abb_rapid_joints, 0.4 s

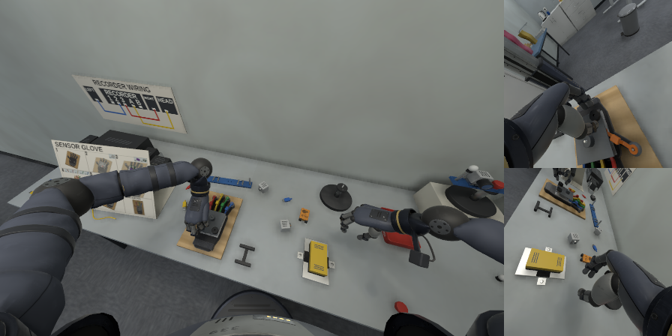R joints 61 97 -93 127 92 -28 -31, 340 -329 143, 0 0 -100, 64 77 -1, 30, tips 15 24 125, 24 70 125, 7 70 125, -10 40 66, -21 39 60. L joints 67 37 -94 92 98 -99 -133, 396 199 83, 0 0 -100, 99 -16 0, 31, tips 15 -24 124, 24 -69 125, 6 -69 125, -10 -40 66, -21 -39 59. Torso joints 799. Base. Head 0 48. Camera 129 0 689, 67 0 -74, 0 -100 0
T_ROB_R: MoveAbsJ [60.6,97.3,-93.4,127.2,91.9,-28.0,-30.5], vmax, fine, tool0;
T_ROB_R: g_MoveTo 30.2;
T_ROB_R: Set_thumb [15.3,24.4,124.5];
T_ROB_R: Set_index [24.1,69.6,125.4];
T_ROB_R: Set_middle [6.6,69.6,125.4];
T_ROB_R: Set_ring [-9.9,40.4,65.7];
T_ROB_R: Set_little [-21.2,39.0,59.8];
T_ROB_L: MoveAbsJ [67.2,37.0,-93.5,91.7,97.8,-99.2,-133.0], vmax, fine, tool0;
T_ROB_L: g_MoveTo 30.7;
T_ROB_L: Set_thumb [15.2,-23.7,124.3];
T_ROB_L: Set_index [23.8,-69.3,125.4];
T_ROB_L: Set_middle [6.1,-69.4,125.0];
T_ROB_L: Set_ring [-10.0,-40.3,66.0];
T_ROB_L: Set_little [-21.0,-39.3,59.0];
Set_torso [798.8];
Set_base [0.0,0.0,0.0];
Set_head [0.0,47.9];

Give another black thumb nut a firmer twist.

T_ROB_R: MoveAbsJ [60.5,97.3,-93.5,127.1,91.8,-27.8,-30.5], vmax, fine, tool0;
T_ROB_R: g_MoveTo 30.4;
T_ROB_R: Set_thumb [15.5,24.0,124.6];
T_ROB_R: Set_index [24.1,68.8,125.4];
T_ROB_R: Set_ring [-10.0,40.3,65.3];
T_ROB_R: Set_little [-21.5,39.7,59.0];
T_ROB_L: MoveAbsJ [66.6,36.4,-94.9,89.9,97.5,-97.1,-133.6], vmax, fine, tool0;
T_ROB_L: g_MoveTo 31.2;
T_ROB_L: Set_thumb [15.5,-23.3,124.2];
T_ROB_L: Set_index [24.2,-69.9,125.3];
T_ROB_L: Set_middle [6.0,-69.1,125.2];
T_ROB_L: Set_ring [-10.0,-40.3,65.8];
T_ROB_L: Set_little [-21.4,-39.3,58.6];
Set_torso [799.7];
Set_base [0.2,0.0,0.0];
